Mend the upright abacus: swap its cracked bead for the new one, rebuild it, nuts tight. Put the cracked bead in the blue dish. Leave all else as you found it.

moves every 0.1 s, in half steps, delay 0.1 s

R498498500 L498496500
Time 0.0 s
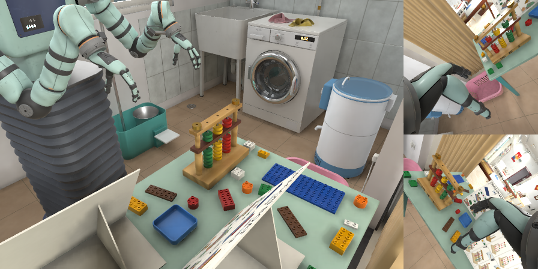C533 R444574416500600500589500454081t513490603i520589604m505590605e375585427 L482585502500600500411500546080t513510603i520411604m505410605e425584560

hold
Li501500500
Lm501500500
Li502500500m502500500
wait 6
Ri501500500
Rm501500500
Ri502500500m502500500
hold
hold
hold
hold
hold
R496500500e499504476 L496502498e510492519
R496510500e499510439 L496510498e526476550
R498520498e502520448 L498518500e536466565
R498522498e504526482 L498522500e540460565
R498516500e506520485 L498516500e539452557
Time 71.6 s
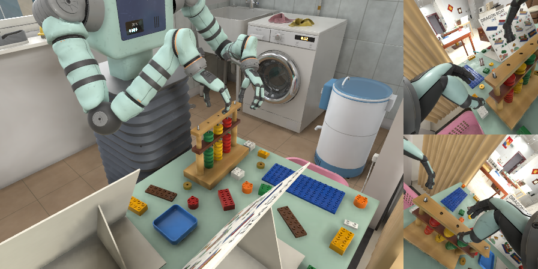C533 R509591427507599509578500438046t513510604i520568605m506569605e431589410 L534601453468589468436505577046t513490605i520432606m506431606e522587554

L470462494497474512500
R498498500 L476472495497482508500
L486484498498490504500
L494494499500498502500
hold
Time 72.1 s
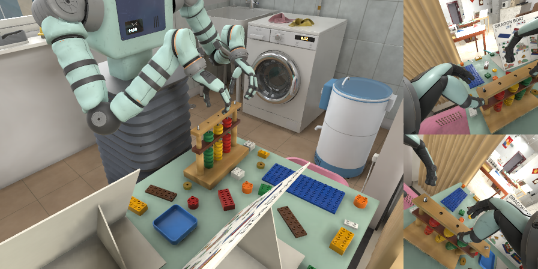C533 R509591426508599510578500438046t513510604i520568605m506569605e431589410 L528593452468585458421500561046t513490605i520432606m506431606e516592549

hold
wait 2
L498498500
R496498500 L498498498
hold
hold
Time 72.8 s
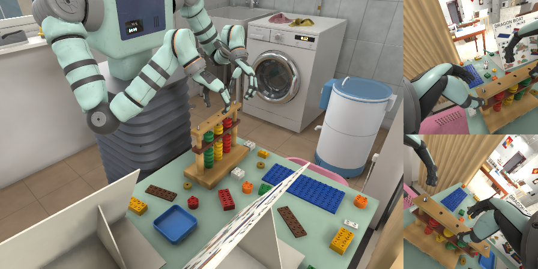C533 R509591426508599510578500438046t513510604i520568605m506569605e431589410 L528593451467585458421500562046t513490605i520432606m506431606e516592549

hold
R498518502 L489514493
R498536504500498500500 L482530484
R498536504e482498482 L484530484
R498526502 L487522488
R498512502 L493512493500498500500
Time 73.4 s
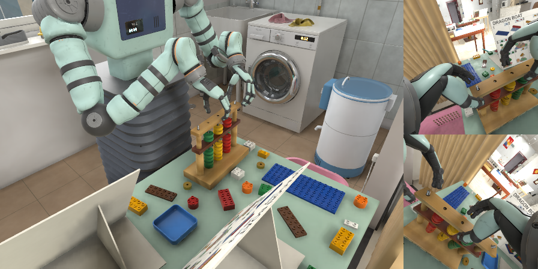C533 R509598427507599509579500439046t513510604i520568605m506569605e427589407 L525599448467585458421500562046t513490605i520432606m506431606e512594548

hold
hold
hold
Rt500505500i500495500m500495500 Lt500495500i500505500m500505500
hold
Rt500505500i500495500m500495500 Lt500495500i500505500m500505500
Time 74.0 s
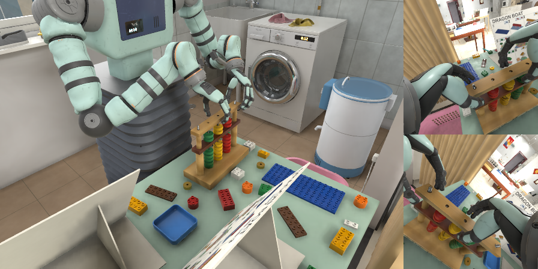C533 R509599427507599510579500439044t513511604i520568605m506568605e427589407 L525600448467585458421500561044t513489605i520433606m506432606e512595547

Rt500504500i500496500m500495500 Lt500496500i500506500m500506500
Rt500504500i500496500m500495500 Lt500496500i500506500m500506500
Rt500504500i500496500m500495500 Lt500496500i500506500m500506500
Rt500504500i500496500m500495500 Lt500496500i500506500m500506500
Rt500504500i500496500m500495500 Lt500495500i499501500m500503500
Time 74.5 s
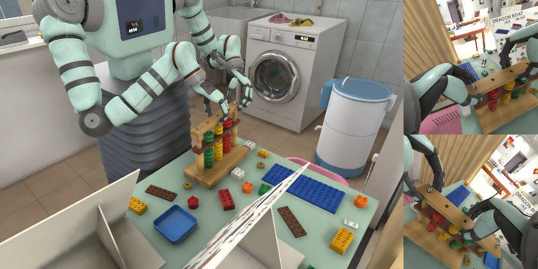C533 R509599427507599510579500439030t513518605i520560605m506560605e427589407 L525600448467585458421500561029t513483605i521441606m506441606e512595547

Rt500499500i500496500m500500499 Lt500494499i499504499m500503499
R498498502t500510498i499496499m499495498 Lt501483495i498509497m499508496
Rt501521494i499492498m499490496 Lt502473490i498515495m499513494
Rt503530489i498487496m499485494 Lt503471489i498516495m499514494
R498492500 L498492502t503471489i498517495m500515494
R498484500i498486495m500485494 L498484502
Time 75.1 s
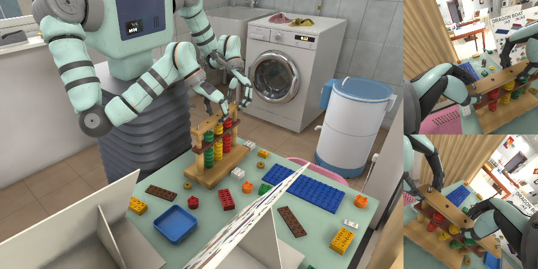C533 R509599427507599510579500439024t513521604i520558605m505558605e427589407 L525599448467585458421500561024t513479604i520443606m505443605e512594547

R498478500 L498478502
R498476500i499486496 L498476502
R498476502 L498476502
R498476502 L498474502
R498472502 L498472500
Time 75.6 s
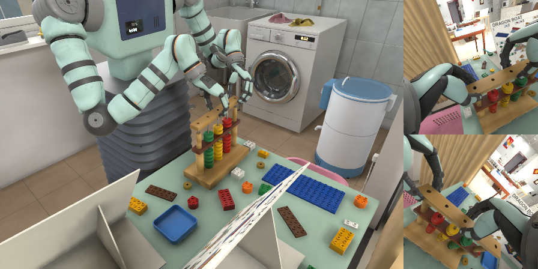C533 R509593427508599510579500439024t513521604i520557605m506557605e430589409 L525594448468585458421500561024t513480604i520443606m506443605e514594545

R498468502 L498470500
R498474500 L498474500
hold
hold
hold
